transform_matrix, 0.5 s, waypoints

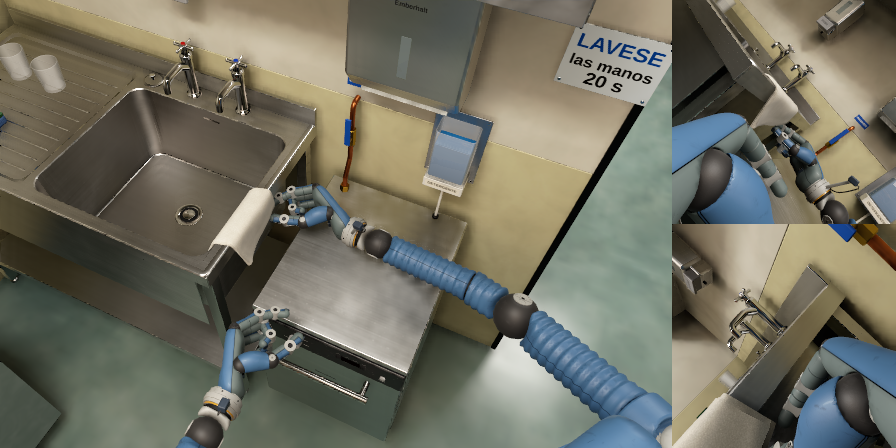R 1007 219 86, 25 96 -12, 97 -24 10, 11, tips 26 49 198, 28 101 200, 11 70 119, -19 64 107. L 635 302 93, 17 -98 -9, -98 -17 0, 28, tips 26 -37 198, 27 -113 200, 11 -70 120, -18 -65 107. Camera 29 428 1335, 56 -23 -80, -35 -94 2
right matrix: -0.070 0.965 0.252 1.007 0.146 -0.240 0.960 0.219 0.987 0.105 -0.124 0.086; gripper: 0.011; thumb: 0.026 0.049 0.198; index: 0.028 0.101 0.200; middle: 0.011 0.070 0.119; ring: -0.019 0.064 0.107
left matrix: 0.014 -0.985 0.173 0.635 -0.088 -0.174 -0.981 0.302 0.996 -0.001 -0.089 0.093; gripper: 0.028; thumb: 0.026 -0.037 0.198; index: 0.027 -0.113 0.200; middle: 0.011 -0.070 0.120; ring: -0.018 -0.065 0.107

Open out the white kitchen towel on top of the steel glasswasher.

right matrix: -0.078 0.965 0.252 1.008 0.122 -0.242 0.963 0.232 0.989 0.106 -0.099 0.087; gripper: 0.013; thumb: 0.026 0.047 0.198; index: 0.029 0.102 0.200
left matrix: 0.015 -0.985 0.174 0.635 -0.092 -0.174 -0.980 0.302 0.996 -0.001 -0.093 0.094; ring: -0.018 -0.064 0.107
